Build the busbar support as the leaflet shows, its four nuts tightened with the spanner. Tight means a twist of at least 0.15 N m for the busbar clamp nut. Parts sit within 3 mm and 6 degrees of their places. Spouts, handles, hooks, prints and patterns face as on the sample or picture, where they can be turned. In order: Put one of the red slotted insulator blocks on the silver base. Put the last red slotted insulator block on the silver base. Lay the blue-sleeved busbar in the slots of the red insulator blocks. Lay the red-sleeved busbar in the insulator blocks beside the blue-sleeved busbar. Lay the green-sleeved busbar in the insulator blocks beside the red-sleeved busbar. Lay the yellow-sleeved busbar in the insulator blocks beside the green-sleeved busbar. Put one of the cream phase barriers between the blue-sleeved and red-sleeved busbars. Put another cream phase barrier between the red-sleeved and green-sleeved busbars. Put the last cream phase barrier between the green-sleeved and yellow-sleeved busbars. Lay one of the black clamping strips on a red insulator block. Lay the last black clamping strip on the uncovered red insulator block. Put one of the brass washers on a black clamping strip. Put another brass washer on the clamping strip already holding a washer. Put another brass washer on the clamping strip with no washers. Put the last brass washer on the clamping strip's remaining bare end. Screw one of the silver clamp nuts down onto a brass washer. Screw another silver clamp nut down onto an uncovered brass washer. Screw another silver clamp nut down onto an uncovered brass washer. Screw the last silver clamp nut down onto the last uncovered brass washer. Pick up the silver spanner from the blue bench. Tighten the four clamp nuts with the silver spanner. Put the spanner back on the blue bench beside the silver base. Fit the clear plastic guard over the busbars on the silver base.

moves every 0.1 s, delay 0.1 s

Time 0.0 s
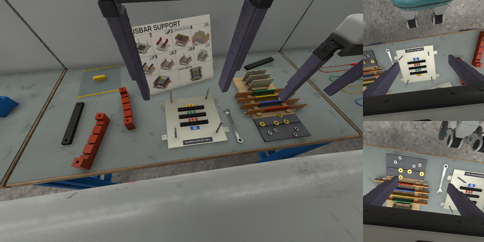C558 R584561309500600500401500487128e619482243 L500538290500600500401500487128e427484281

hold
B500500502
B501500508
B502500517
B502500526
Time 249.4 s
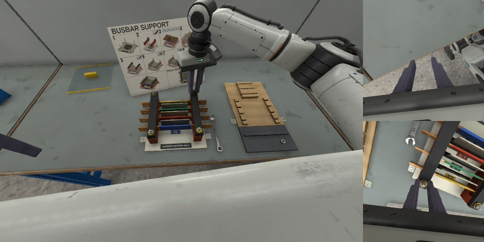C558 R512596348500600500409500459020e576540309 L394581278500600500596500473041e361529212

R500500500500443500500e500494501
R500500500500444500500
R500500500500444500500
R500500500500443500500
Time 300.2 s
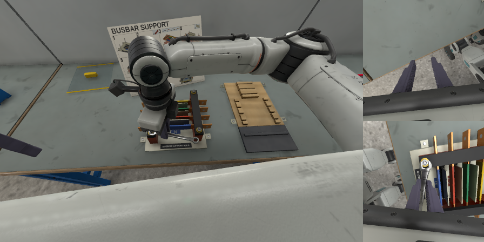C558 R485595297500600500526500597014e558536311 L394581278500600500596500473041e361529212

hold
hold
R499499497500508500500
R498499493500516500500
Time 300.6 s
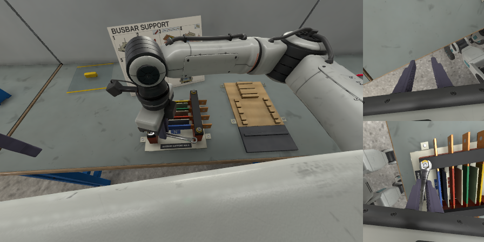C558 R484596296500600500528500596014e557536311 L394581278500600500596500473041e361529212

R497500493500519500500
R497500493500519500500
R496500493500518500500
R496500493500518500500
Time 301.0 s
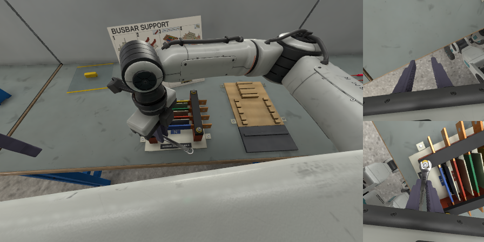C558 R482595293500600500553500585014e555536311 L394581278500600500596500473041e361529212

R497500495500514500500
R498500497500509500500
R498500498500507500500
R498500498500507500500
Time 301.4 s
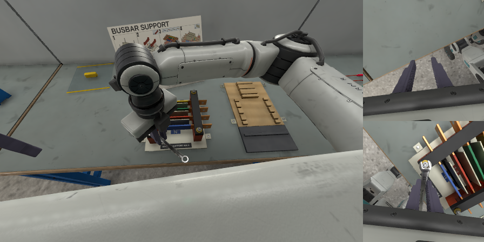C558 R481595291500600500567500574014e553537311 L394581278500600500596500473041e361529212

R498500498500507500500
R498500498500507500500
R498500498500507500500
R498500498500508500500
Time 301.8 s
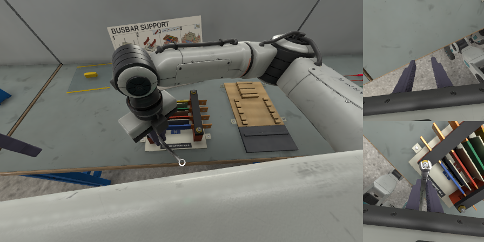C558 R480595290500600500573500568014e552537311 L394581278500600500596500473041e361529212

R497500498500508500500
R500500500500499500500
hold
hold
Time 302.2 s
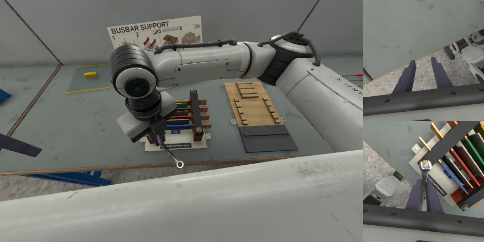C558 R480596290500600500575500566014e552537311 L394581278500600500596500473041e361529212

hold
hold
R506499497
R511498494
R511489495
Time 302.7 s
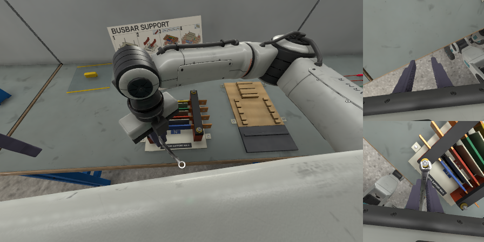C558 R482595289500600500575500566014e553537311 L394581278500600500596500473041e361529212

R511481496500502500500
R526483497500510499500e524484502
R544489497499519499500e542480500
R555495496499524500500e554489495
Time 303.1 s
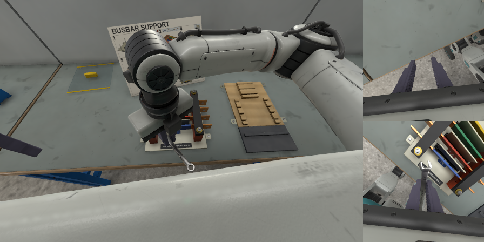C558 R489590288500600501579500561014e559533311 L394581278500600500596500473041e362529212

R558500496499525500500e560497490
R554506496499524499500e556503485
R546511496499520498500
R527515498499512499500
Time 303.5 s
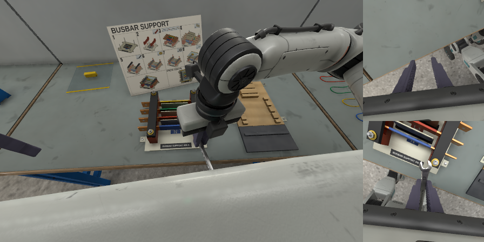C558 R515589286499600500597501525014e585530307 L393581278500600500596500473041e361529212

R509517500
R501511500500500499500
hold
R500500500
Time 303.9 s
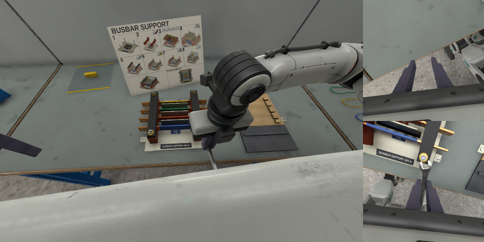C558 R520595285500600500598500518014e593534303 L394581278500600500596500473041e361529212

hold
hold
R499500500
R498500501
R497500503
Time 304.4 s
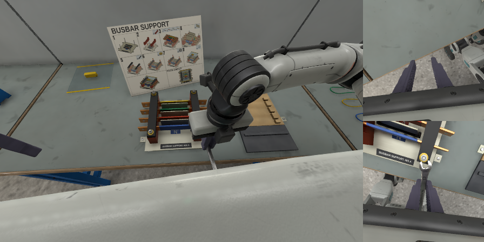C558 R519595285500600500598500518014e592534304 L394581278500600500596500473041e361529212

R497500504
R498500505
R498500505
R497500505
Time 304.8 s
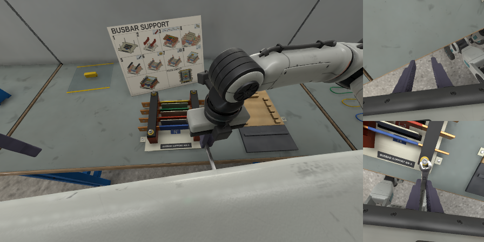C558 R518595287500600499598500518014e591534304 L394581278500600500596500473041e361529212

R497500505
R498500504
hold
hold
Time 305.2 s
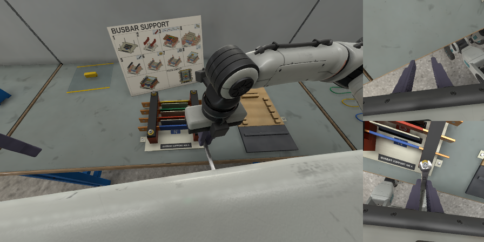C558 R517595289500600499598500518014e591534304 L394581278500600500596500473041e361529212

R496500500501508500500
R493500499501516500500
R492499500500518501500
R492499500500518501500
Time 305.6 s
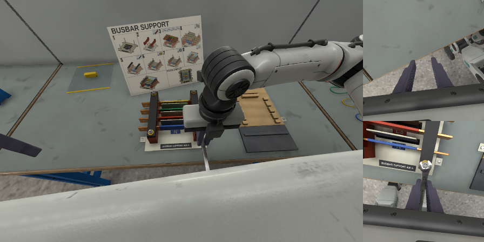C558 R516595289500600500600500503014e589534305 L394581278500600500596500473041e361529212

R492499501500518500500
R491499501500519500500
R492500502501519501500
R492500502501518501500
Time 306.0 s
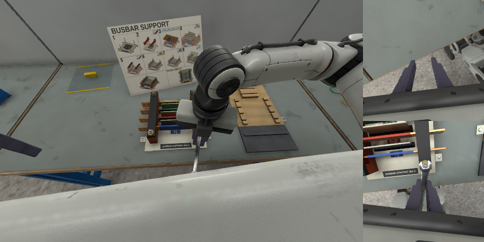C558 R512595289500600499597500476014e585535306 L394581278500600500596500473041e361529212

R494499502500514501500
R496499502500509501500
R496499502500508500500
R496499502500508500500
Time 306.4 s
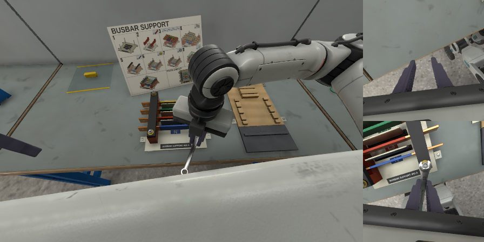C558 R510595289500600499592500460014e583535307 L393581278500600500596500473041e361529212

R497500501501507501500
R497500502501507501500
R497499502500507501500
R500500500500499500500
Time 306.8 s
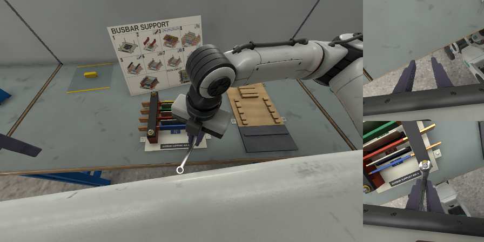C558 R509595290500600500588500453014e582535308 L394581278500600500596500473041e361529212

hold
hold
hold
hold
R499500494
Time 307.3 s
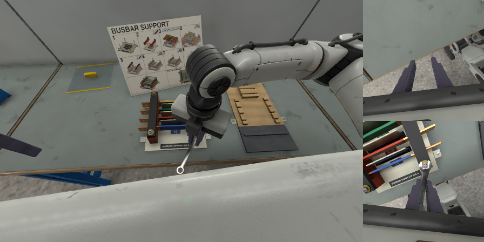C558 R509595290500600500588500453014e582535308 L394581278500600500596500473041e361529212

R498498488
R499488489500499500500
R504480498500497500500
R517484517499489500500
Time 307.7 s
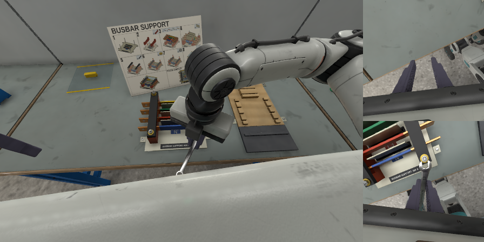C558 R509592286500600500589500454014e580534308 L394581278500600500596500473041e361529212

R530493536499482500500
R538500545500478500500
R539506546501477500500
R535518543501479500500
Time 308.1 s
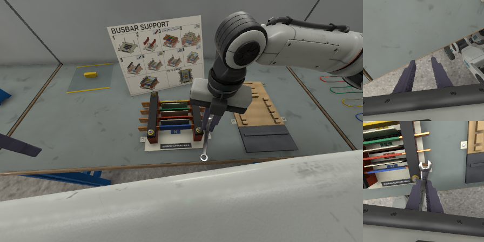C558 R523589302499600499598500481014e595533302 L393581278500600500596500473041e361529212

R530532538501481499500
R520541525501487499500
R509543511501494500500
R502535503
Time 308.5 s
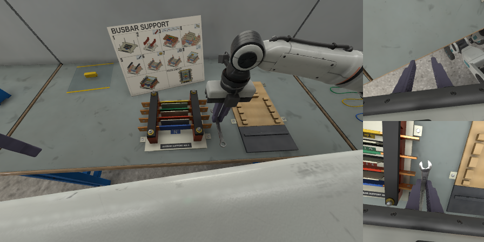C558 R534604315500600499600500503014e606538295 L394581278500600500596500473041e361529212

R500524500e499506499
R499512500
hold
hold
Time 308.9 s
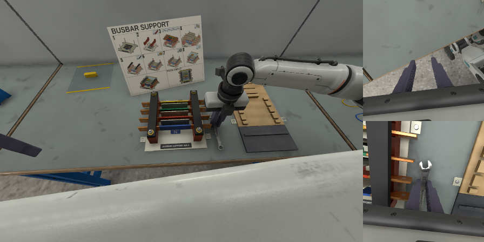C558 R534613316500600500600500504014e606542294 L394581278500600500596500473041e361529212

hold
R500501500
R500503500
R500505499
R501505499
R501503500500500500510
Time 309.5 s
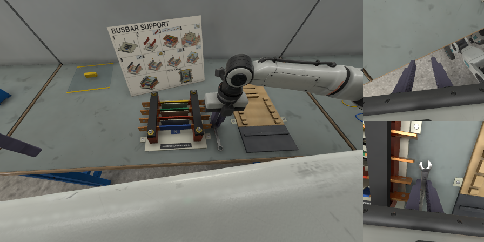C558 R534614315500600500600500504014e606543293 L394581278500600500596500473041e361529212

R500501500
hold
hold
hold
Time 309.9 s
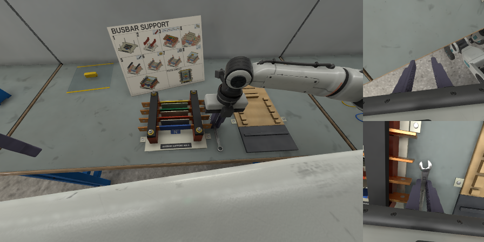C558 R534615315500600500600500504014e606543293 L394581278500600500596500473041e361529212

hold
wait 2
R500492500
R500482500
R502469500
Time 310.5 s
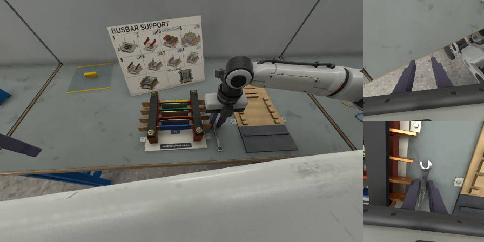C558 R534615315500600500600500504024e606543293 L394581278500600500596500473041e361529212

R507459498500501500500
R524460495500502500500
R541467491500504500500
R552475489499505500500
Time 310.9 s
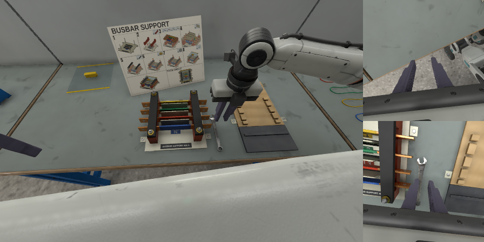C558 R539598314500600500600500503024e611536291 L394581278500600500596500473041e362529212

R556481488499505499500
R557483487499505499500
R557484487499505500500
R555485488500505500500
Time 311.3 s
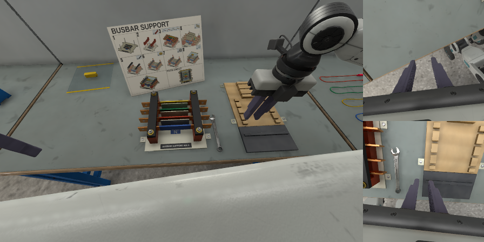C558 R563588309500600500600500495024e627531270 L394581278500600500596500473041e361529212

R550486489500505499500
R537489492500504499500
R523493495499502499500
R511497498499501499500
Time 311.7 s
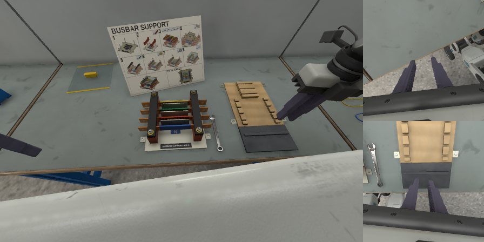C558 R584582304499600501599501488024e634528249 L394581278500600500596500473041e361529212

hold
hold
hold
B501500496
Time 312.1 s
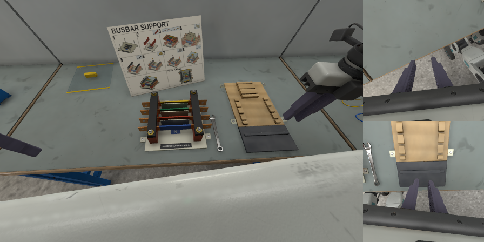C558 R587581303500600500599500487024e635528247 L394581278500600500596500473041e361529212

B503500486
B507500472
L501500501 B511500457
R501500500 B514499445
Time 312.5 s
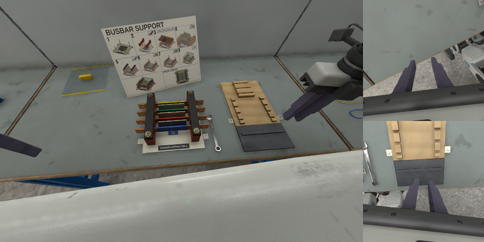C558 R587581303500600500599500487024e635528247 L394581278500600500596500473041e361529213

B516499437
B517499432
L500500501 B517499431
B517499433
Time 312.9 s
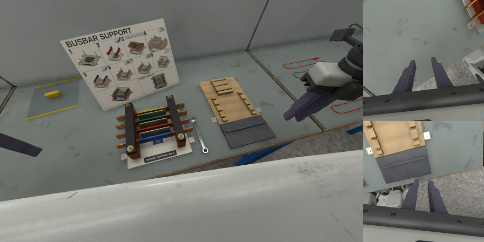C558 R587581303500600500599500487024e635528247 L394581279500600500596500473041e361529213

B515499438
B513499446
B510499458
L500500499 B507500472
